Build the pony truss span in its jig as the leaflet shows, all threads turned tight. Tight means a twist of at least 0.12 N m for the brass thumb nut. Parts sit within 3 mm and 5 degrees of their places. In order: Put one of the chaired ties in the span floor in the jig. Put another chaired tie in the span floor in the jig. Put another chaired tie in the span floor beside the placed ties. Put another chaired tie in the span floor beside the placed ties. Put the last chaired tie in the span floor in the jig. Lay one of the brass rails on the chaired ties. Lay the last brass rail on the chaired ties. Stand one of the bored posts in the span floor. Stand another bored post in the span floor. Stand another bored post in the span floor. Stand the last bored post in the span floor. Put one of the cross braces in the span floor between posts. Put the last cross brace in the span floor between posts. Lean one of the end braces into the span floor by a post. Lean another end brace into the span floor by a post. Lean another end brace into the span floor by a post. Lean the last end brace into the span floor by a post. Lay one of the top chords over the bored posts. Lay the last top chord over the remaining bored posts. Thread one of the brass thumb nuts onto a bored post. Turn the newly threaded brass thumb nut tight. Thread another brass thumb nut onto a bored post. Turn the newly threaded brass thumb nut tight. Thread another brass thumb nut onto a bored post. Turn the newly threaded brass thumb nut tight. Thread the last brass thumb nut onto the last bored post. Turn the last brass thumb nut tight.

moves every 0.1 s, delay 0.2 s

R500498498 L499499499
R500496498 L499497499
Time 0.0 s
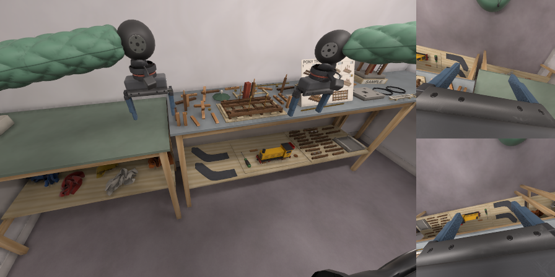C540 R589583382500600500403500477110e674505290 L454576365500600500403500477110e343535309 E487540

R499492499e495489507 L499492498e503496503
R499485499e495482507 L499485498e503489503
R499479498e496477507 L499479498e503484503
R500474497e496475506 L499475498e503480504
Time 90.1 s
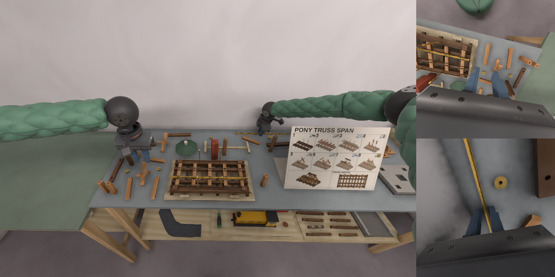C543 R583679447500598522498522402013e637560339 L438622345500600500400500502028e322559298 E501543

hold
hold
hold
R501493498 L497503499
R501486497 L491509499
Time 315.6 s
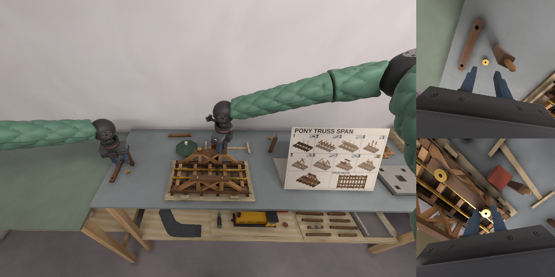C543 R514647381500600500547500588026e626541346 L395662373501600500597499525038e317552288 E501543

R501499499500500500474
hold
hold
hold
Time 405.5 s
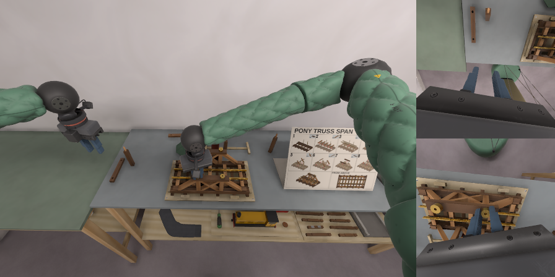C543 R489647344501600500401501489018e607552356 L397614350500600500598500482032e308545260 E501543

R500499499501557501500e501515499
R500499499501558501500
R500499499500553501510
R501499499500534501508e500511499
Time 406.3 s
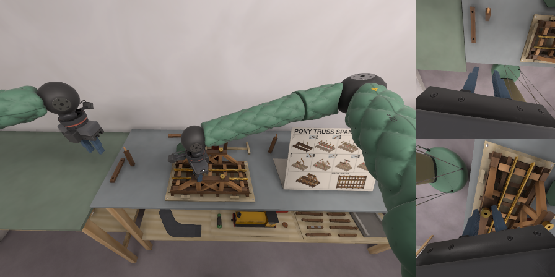C543 R488648344501600500456501590025e609559355 L397614350500600500598500482032e308546260 E501543

hold
R501498499500500500500
hold
hold
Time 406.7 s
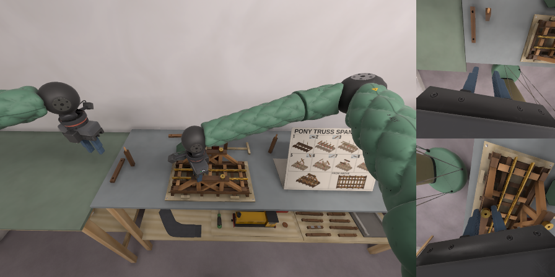C543 R489648344500600500456500590025e610559355 L397614350500600500598500482032e308546260 E501543

hold
R501499498500478500500
R501499498500455500500e495491503
R501499499500444500500 Le502499506
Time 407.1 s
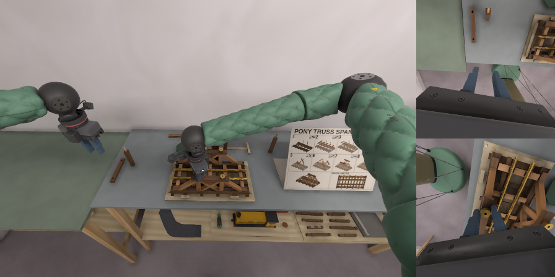C543 R488648344500600500454500589025e609558355 L397614350500600500598500482032e308546260 E501543

R501499499500444500500
R501497499500445500500
R502500498500445500500e493492502
R502499499500445500500 Le501498505
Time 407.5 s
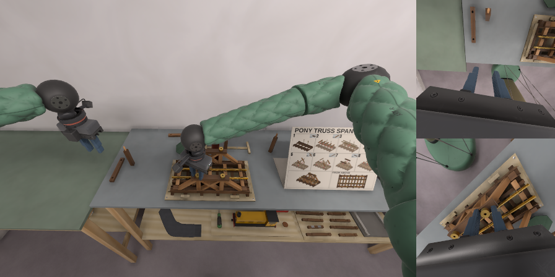C543 R488647344500600500404500529025e608552356 L397613350500600500598500482032e308546260 E501543

R501499500500445500500
R501500499500444500500e492492502
R501497499500444500500 Le501497505
R501498498500445500500
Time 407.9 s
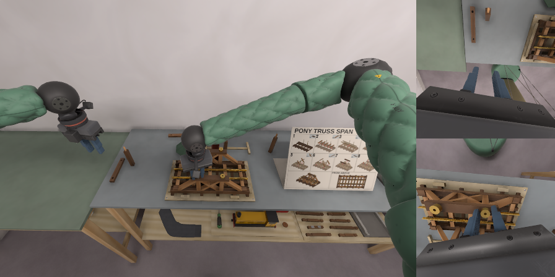C543 R488647344500600500413500451025e606547356 L397613350500600500598500483032e308545260 E501543

R501500498500443499500e493495502
R501498499500443499500
R501499499500445500500e493490502
R501499499500445500500 Le501498505
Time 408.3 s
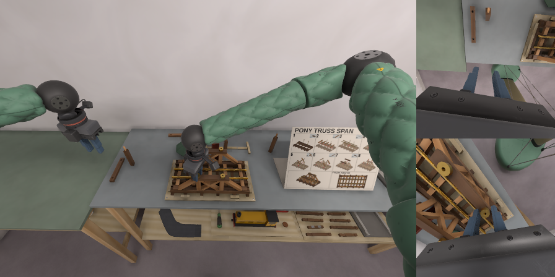C543 R489647344501600500476500403025e604543357 L397613350500600500598500482032e308545260 E501543

R501498499500445500500
R501499498500445500500e494497501
R501498499500444500500
R501499499500444500500e493493502
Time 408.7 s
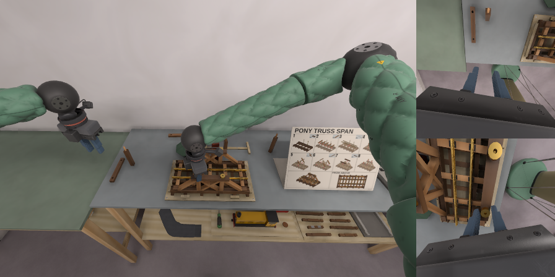C543 R489647344500600500553500415025e603539357 L397613350500600500598500483032e308545260 E501543

R501499499500445500500 Le501499505
R501498499500445500500
R501500498500444500500e494496501
R501497499500445500500
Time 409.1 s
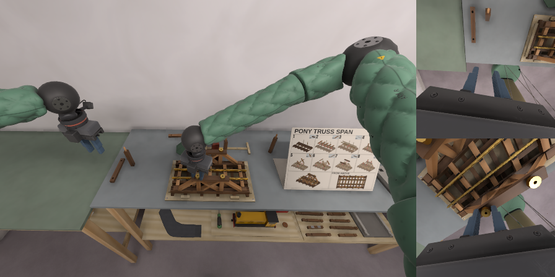C543 R489647344500600500598500480025e601536357 L397614350500600500598500482032e308546260 E501543

R501498499500444500500e493494501
R501499499500444500500
R501499499500448500500
R501499499500466500500e495499502
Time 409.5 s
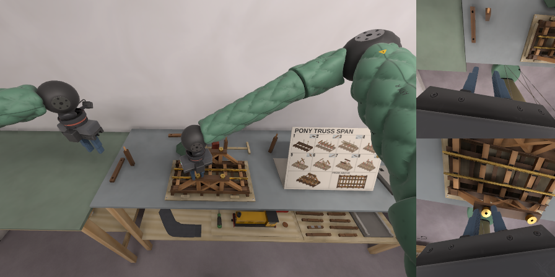C543 R489646344500600500582500557025e599532357 L397613350500600500598500482032e308545260 E501543

Le501498505
hold
R501499498500500500474
R501498499
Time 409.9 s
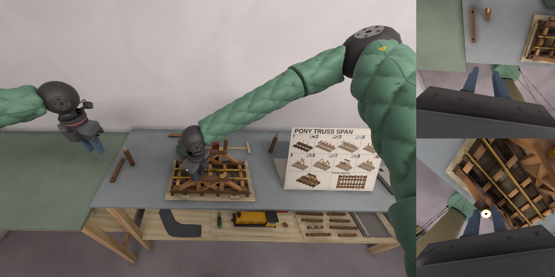C543 R489647344500600500553500584025e599532357 L397613350500600500598500482032e308546260 E501543

hold
hold
R501499498500504500500
R501499498500522500500
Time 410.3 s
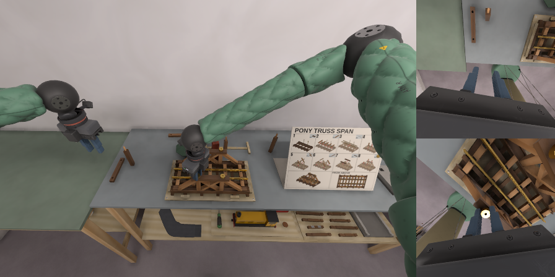C543 R489647344500600500553500585019e599531357 L397613350500600500598500482032e308545260 E501543

R501499498500541500500e500507502
R501499498500552500500
R501499498500554500500e500509501
R501499498501554500500
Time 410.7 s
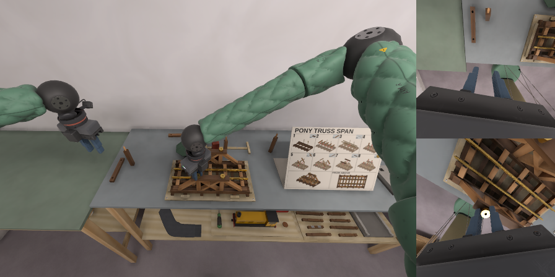C543 R489647344500600500582500558019e600534357 L397614350500600500598500482032e308545260 E501543

R500499498501553500500
R500499498500554501500e502511502
R500499498500554501500 Le501497506
R500499498500554501500
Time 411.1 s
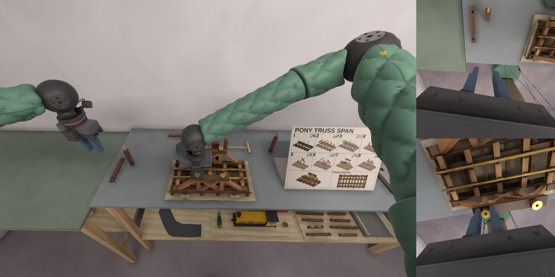C543 R489646344501600501599499484019e601536356 L397613350500600500598500482032e308545260 E501543

R500499498500554501500e501513500
R499499498500553501500
R499499498500554501500e501511501
R499499498500553501500
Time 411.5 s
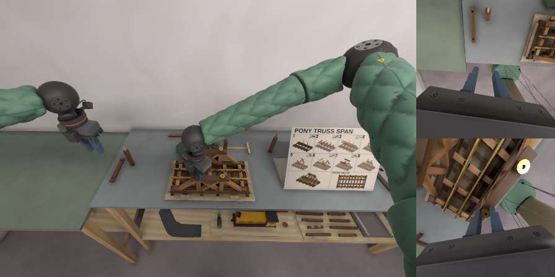C543 R489646344501600500559500419019e603539356 L397613350500600500598500482032e308546260 E501543

R499499499500553501500
R499499499501553501500e501512501
R499499499501555501500 Le502497507
R499499499500555501500
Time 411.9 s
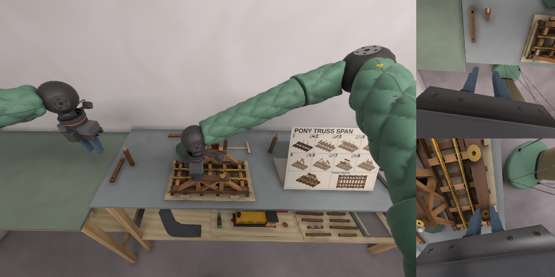C543 R489647344501600500486500401019e604544357 L397613350500600500598500482032e308546260 E501543

R499499499500554501500e502513500
R499499499501554501500
R499499500501554501500
R500499500501554501500e502514499
